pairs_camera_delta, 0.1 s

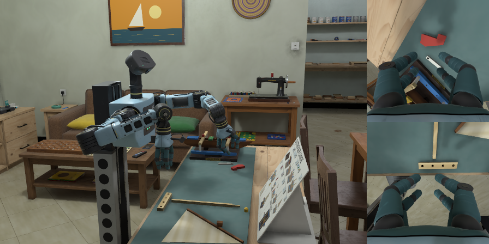R -77 176 1564, 2 97 23, -21 23 -95, 26, tips 19 -21 131, 19 21 131, -19 21 131, -19 -21 131. L 239 136 1930, 34 86 37, -79 48 -38, 39, tips 19 28 131, 19 -28 131, -19 -28 131, -19 27 131. Base. Camera 687, -2 -97 -23

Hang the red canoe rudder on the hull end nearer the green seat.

R: position x=+0 y=+0 z=+0 grip=+1 thumb thumb_x=+0 thumb_y=+0 thumb_z=+0 index index_x=+0 index_y=+0 index_z=+0 middle middle_x=+0 middle_y=+0 middle_z=+0 ring ring_x=+0 ring_y=+0 ring_z=+0 | L: position x=-1 y=+5 z=-7 rotation rx=+10.3 ry=+19.3 rz=+4.4 grip=+1 thumb thumb_x=+0 thumb_y=+0 thumb_z=+0 index index_x=+0 index_y=+0 index_z=+0 middle middle_x=+0 middle_y=+0 middle_z=+0 ring ring_x=+0 ring_y=+0 ring_z=+0 | base forward=+0 left=+0 turn_left=+0.0
